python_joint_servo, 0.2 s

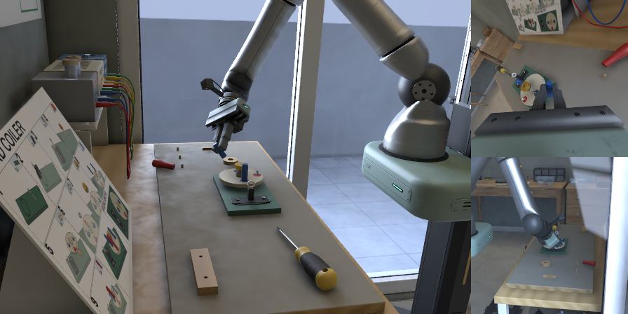R joints 31 38 1 114 -113 -62 -111, 515 -71 91, 34 75 -57, 58 -65 -50, 13. Torso joints 456. Base. Camera 705 972 429, -20 -92 -32, -98 20 3
arm.servo_j([0.547, 0.671, 0.012, 1.993, -1.973, -1.081, -1.940])
arm.gripper.move(0.013)
torso.move(0.456)
base.move(0.000, 0.000, 0.000)

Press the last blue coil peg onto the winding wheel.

arm.servo_j([0.584, 0.659, 0.056, 2.058, -1.912, -1.074, -2.156])
arm.gripper.move(0.000)
